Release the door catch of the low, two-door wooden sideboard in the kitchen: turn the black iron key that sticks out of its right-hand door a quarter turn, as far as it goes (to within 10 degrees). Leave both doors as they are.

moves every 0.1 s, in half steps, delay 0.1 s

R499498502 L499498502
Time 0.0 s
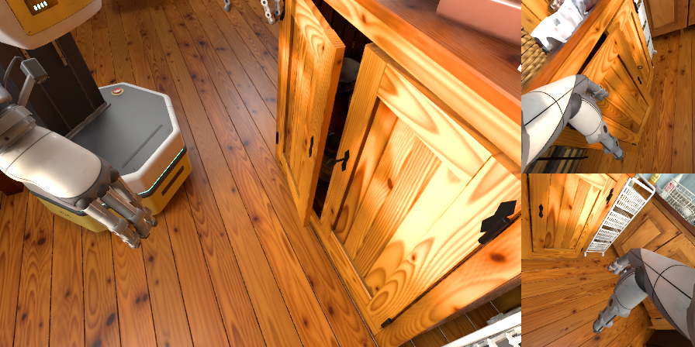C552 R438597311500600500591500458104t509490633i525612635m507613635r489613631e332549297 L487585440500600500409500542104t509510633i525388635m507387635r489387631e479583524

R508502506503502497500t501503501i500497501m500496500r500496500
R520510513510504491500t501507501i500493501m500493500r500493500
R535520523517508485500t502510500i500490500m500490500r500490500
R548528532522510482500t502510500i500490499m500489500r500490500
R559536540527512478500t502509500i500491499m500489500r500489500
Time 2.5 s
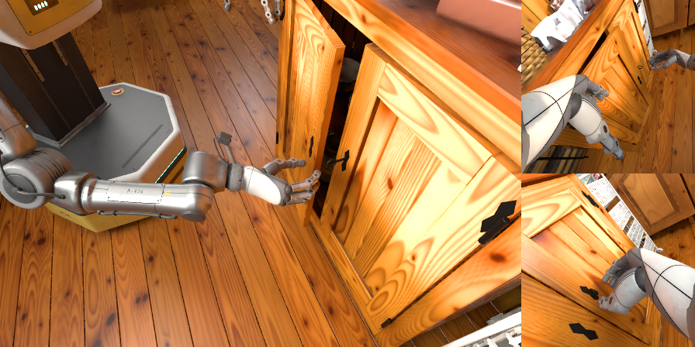C552 R518638362581519555555504417029t515528634i525573635m506574635r489574631e377626351 L487585440500600500409500541104t509510633i525388635m507387635r489387631e479582524

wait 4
R498496499
hold
R498496501
hold
hold
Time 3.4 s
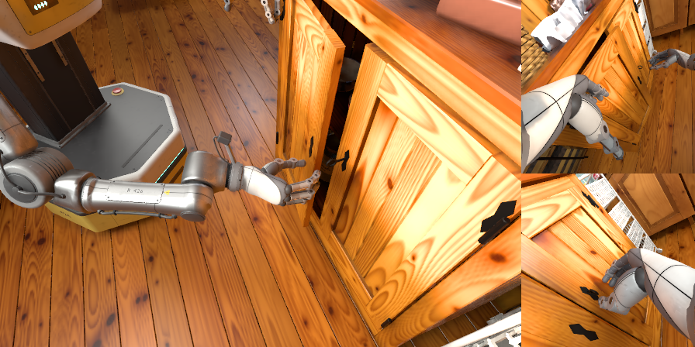C552 R518637362582519555555504417029t515528634i525573635m506574635r489574631e377626352 L487585440500600500409500542104t509510633i525388635m507387635r489387631e479582524

R513500511499502498500t500501500i500498500m500498500r500498500e517502518
R530502519t501504500i500495500m500495500r500495500e533504537
R539502521m500495500r500495500e544496532
R542498518i500495500m500495500r500495500e545486519
R535498513502502499500t500503501i500495500m500495500r500495500e541484512
